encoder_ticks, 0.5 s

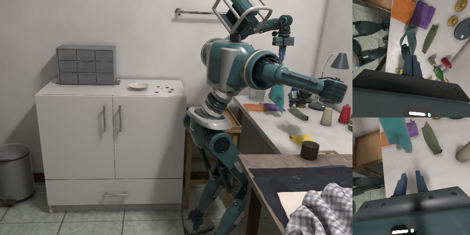R joints 80 72 -99 135 79 -32 -6, 360 -116 901, 27 69 -67, 93 -37 0, 24. L joints 111 33 -82 98 -69 104 -33, 422 112 1107, 2 -5 -100, 97 -22 3, 1. Torso joints 348. Base. Camera -842 -1400 1416, 36 87 -35, 93 -37 4
2962,2867,922,3590,2949,1683,1981,24,3313,2426,1118,3168,1264,3226,1668,1,348,0,0,2048

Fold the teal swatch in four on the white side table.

2962,2867,922,3590,2949,1683,1981,24,3333,2419,1096,3164,1271,3218,1890,0,348,0,0,2048
